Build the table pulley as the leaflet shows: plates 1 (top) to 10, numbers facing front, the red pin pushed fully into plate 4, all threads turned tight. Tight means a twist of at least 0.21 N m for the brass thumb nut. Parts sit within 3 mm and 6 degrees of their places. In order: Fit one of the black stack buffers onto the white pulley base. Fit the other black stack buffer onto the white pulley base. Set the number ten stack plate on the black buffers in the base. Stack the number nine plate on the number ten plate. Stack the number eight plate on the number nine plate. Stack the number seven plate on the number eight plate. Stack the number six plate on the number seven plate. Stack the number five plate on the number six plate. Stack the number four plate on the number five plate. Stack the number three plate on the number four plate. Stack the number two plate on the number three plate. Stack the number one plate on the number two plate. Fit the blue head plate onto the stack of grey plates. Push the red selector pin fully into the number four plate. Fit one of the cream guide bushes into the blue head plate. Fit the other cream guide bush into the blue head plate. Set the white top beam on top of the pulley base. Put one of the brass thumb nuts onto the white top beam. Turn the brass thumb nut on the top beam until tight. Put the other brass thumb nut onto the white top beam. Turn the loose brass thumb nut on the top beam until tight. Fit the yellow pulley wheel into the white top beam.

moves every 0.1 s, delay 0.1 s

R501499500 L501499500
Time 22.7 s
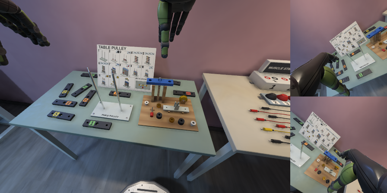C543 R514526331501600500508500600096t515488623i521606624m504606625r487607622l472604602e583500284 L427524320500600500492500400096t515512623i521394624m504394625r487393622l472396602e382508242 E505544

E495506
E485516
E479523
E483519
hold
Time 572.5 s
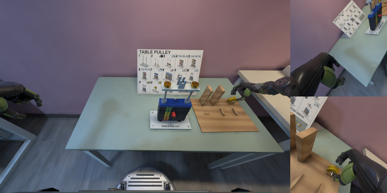C548 R644630364491600503497497600031t515523624i524569626m507570625r490540566l478539560e627561270 L401576305500600500458500409024t515480625i515426625m506457574r490460566l479461560e374532211 E500549

R500503500t500505500i500493499m500495500
Rt500504500i500493500m500495500
Rt500504500i500494500m500495500
Rt500504500i500495500m500495500
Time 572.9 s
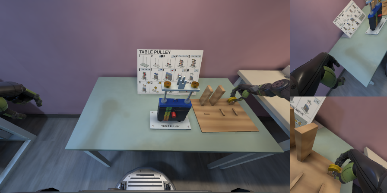C548 R644631364491600503497497600018t515529624i524561626m507564625r490540566l478539560e627562271 L401576305500600500458500409024t515480625i515426625m506457574r490460566l479461560e374532211 E500549

Rt500504500i500493500m500495500
Rt500505500i500494500m500495500
Rt500500499i500499499m500494500
Rm500494500
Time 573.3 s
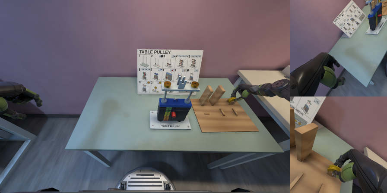C548 R644631364491600503497497600012t515531625i524557627m507559626r490540566l478539560e627562271 L401576305500600500458500409024t515480625i515426625m506457574r490460566l479461560e374532211 E500549

Rt500506499i499494498m500499499
Rt501513497i499492498m499499498r500500498l501500498
R499497500t501518496i498490498m499497497r500500497
R499493500t502518495i498490497m499494497l501500497
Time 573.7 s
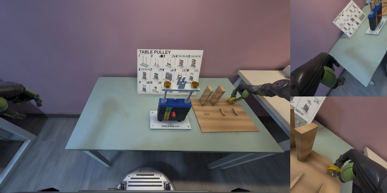C548 R644631364491600503497497600010t515531625i524556626m507557625r490540566l479539560e627562271 L401576305500600500458500409024t515480625i515426625m506457574r490460566l479461560e374532211 E500549

R497483499i497489496r500500497l501500497
R494471498r500500497
R486460496r500500497l501500497
R477451494500500501500
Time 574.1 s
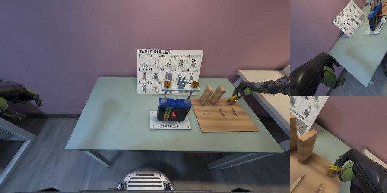C548 R643625363492600503497497600009t514532625i524555626m506557625r490540562l479539556e628558268 L401576305500600500458500409024t515480625i515426625m506457574r490460566l479461560e374532211 E500549

R470447492r500500497l500500498
R467446491
R464447490r500501497l500501498
R461449487
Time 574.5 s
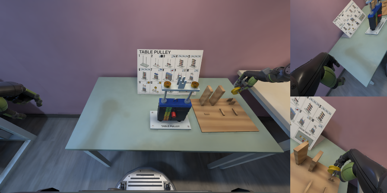C548 R629600360491600503498496600009t514532625i524555626m506557625r491540559l479539553e632551258 L401576305500600500458500409024t515480625i515426625m506457574r490460566l479461560e374532211 E500549

R458453485e502490488
R455456483500499500500i498489496r499501499l500501499e501490492
R452461483e500491497
R449466484
